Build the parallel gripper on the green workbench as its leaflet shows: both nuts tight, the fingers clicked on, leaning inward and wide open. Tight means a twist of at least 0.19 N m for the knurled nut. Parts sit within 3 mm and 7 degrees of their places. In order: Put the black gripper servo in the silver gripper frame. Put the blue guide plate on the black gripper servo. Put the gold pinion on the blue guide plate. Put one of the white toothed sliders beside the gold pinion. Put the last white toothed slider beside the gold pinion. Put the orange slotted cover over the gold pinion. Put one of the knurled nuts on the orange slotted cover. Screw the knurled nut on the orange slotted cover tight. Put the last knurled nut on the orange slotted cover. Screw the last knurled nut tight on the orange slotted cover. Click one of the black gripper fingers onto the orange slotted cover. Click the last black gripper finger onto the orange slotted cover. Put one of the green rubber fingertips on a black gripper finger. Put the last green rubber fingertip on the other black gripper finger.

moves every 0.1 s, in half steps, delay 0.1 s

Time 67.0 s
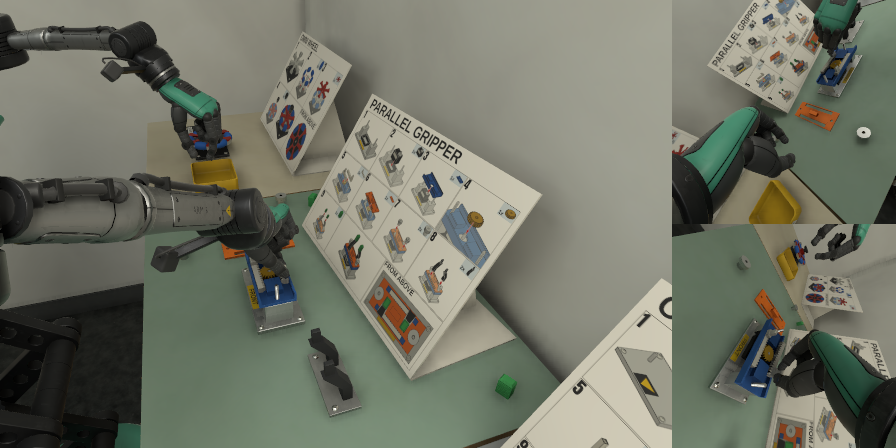C533 R479610391540590516473495596000t516536624i516556625m506545563r490543556l478542551e451524291 L435590454501600500402501520009t514470624i515437626m506456574r490460566l478460559e331549487

hold
L500500500
hold
hold
Rt501513495i502489496
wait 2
R500496500
R500492500
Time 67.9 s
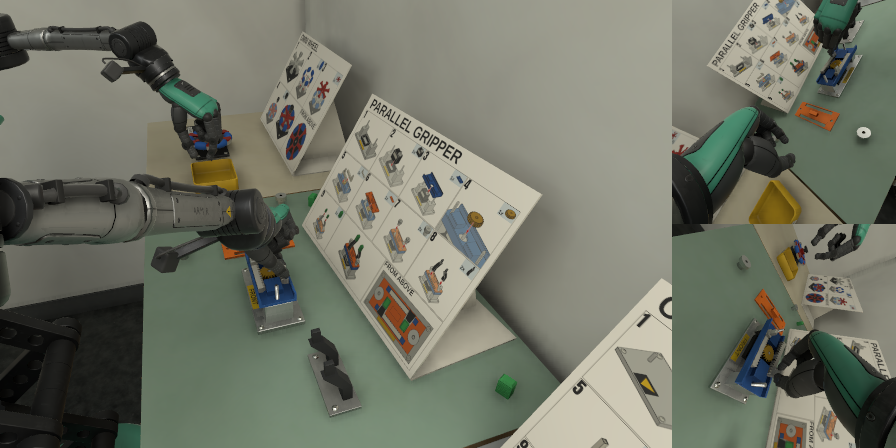C533 R479610391540590516473495596000t516536624i516556625m506545563r490543556l478542551e451524291 L435590454501600500402501520009t514470624i515437626m506456574r490460566l478460559e331549487

R500490500
R500492500499500498500
R500494500
hold
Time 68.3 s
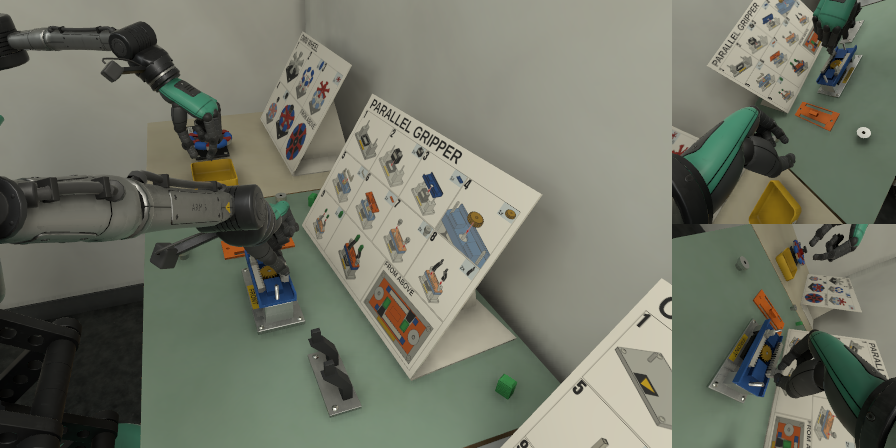C533 R479608391540590516473495596000t515537624i516557625m506545563r490543556l478542551e451524290 L435590453501600500402501520009t514470624i515437626m506456574r490460566l478460559e331549487

hold
hold
hold
R500498500500498500500
R500498500499494498500
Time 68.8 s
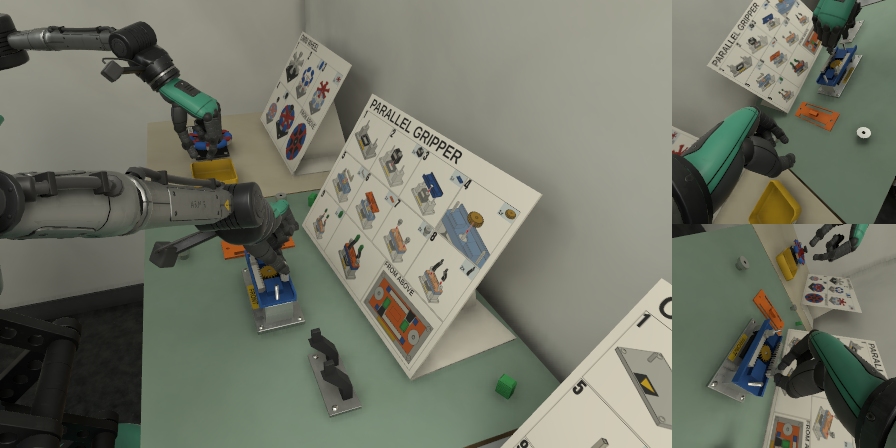C533 R479608391541590516473495596000t515537624i516557625m506545563r490543556l478542551e451523290 L435590454501600500402501520009t514470624i515437626m506456574r490460566l478460559e331549487

hold
hold
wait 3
R501502502
R501506502503500501500
